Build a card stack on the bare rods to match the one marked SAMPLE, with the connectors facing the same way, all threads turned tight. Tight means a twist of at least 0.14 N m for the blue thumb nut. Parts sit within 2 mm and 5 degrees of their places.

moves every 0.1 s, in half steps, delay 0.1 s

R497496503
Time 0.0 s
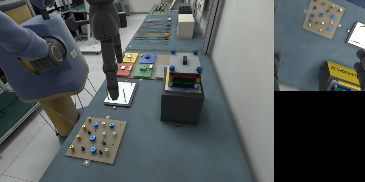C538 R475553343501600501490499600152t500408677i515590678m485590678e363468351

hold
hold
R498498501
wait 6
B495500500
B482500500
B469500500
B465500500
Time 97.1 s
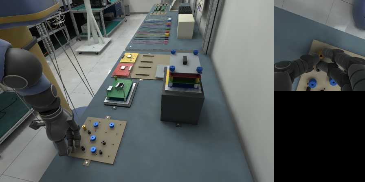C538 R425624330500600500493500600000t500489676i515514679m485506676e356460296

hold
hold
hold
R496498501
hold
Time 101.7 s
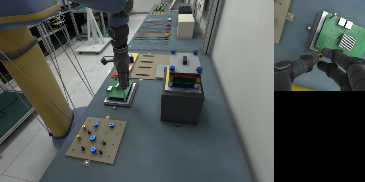C538 R474603397496600509490491599000t500489677i515513678m485505676e418469313

R496524501
R499538503
R499544503
R496538501e508512506
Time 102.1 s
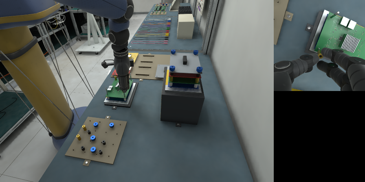C538 R474610397496600509490491599000t500489677i515513678m485505676e420472315

R498524501t500504499i500492497
Rt500501500i500497499
R496500501t500499500i500501500m500501500
Rt500498500i500502500m500503500
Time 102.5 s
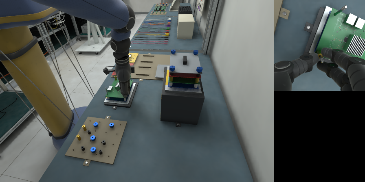C538 R474615397496600509490491599000t500488677i515513679m485505676e421473316

Rt500497499i500503499m500504500
Rt500496499i500504499m500505500
Rt500495499i500504499m500507501
Rt500497500i500501500m500507502
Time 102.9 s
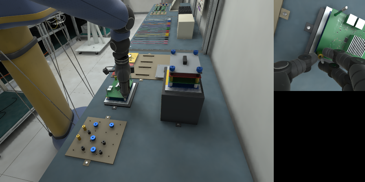C538 R473615397496600509490491599006t500484676i515517678m485510676e421473316

Rm500506502
hold
hold
R499478503
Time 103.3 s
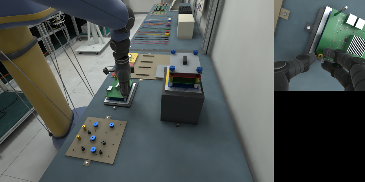C538 R473615397496600509490491599012t500482676i515517678m485516678e421473316

R498458501m500501500
R492440496500502500500
R483432487500504500500
R465442463497510499500
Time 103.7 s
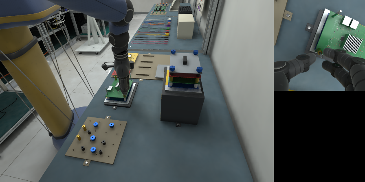C538 R473606396496600509491491599013t500482676i515517678m485517678e415469312

R447462439496516499500
R434484427496518499500
R430494422496520499500
R429496422496520499500
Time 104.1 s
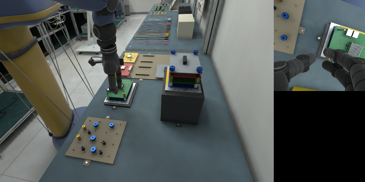C538 R461599382499600507503493600013t500482676i515517678m485517678e394465303

R430496420496520499500
R430498422496520499500
R428498420496520501500
R430496422496520499500
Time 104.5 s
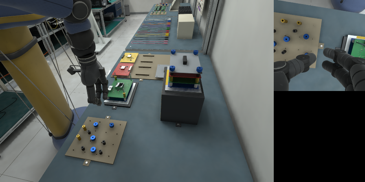C538 R446599364500600504518496598013t500482676i515517678m485517678e371462298

R433500423496520499500e396486492
R434516427496518499500
R444532436496516501500
R460552454496512501500
